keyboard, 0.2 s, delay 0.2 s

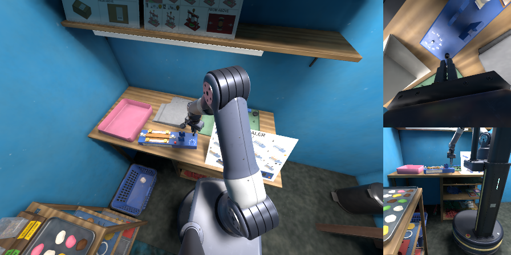R 17 712 450, 0 100 1, -82 -1 57, 5. Base. Head 14 56. Camera 1605, 0 83 56, 100 0 0

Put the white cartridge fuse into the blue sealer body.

-
